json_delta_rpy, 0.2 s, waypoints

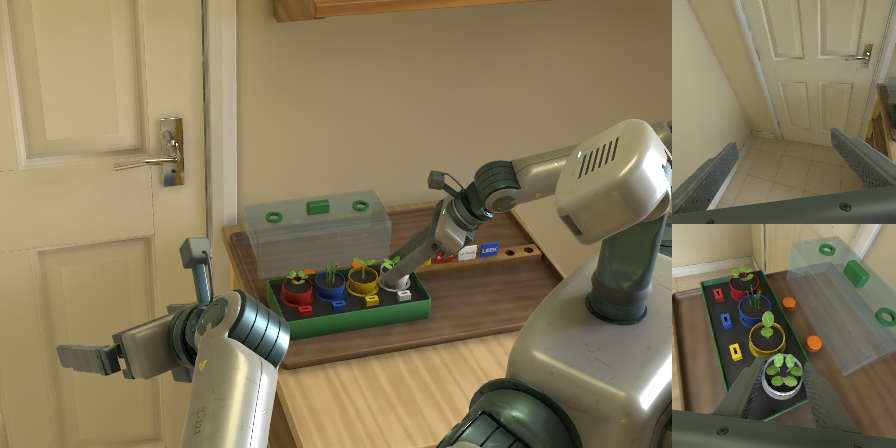R 582 -399 73, 58 25 -78, 40 -92 0, 53. L 483 344 441, 82 -18 -54, -25 -97 -6, 128. Base. Camera -250 1006 1248, 47 -69 -56, -81 -59 5

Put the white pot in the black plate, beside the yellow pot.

{"right": {"position": {"x": -0.4, "y": 0.1, "z": -3.3}, "grip": 0.40}, "left": {"position": {"x": -0.1, "y": 0.2, "z": 0.0}, "rotation": {"roll": 0.0, "pitch": -0.1, "yaw": 0.0}}}
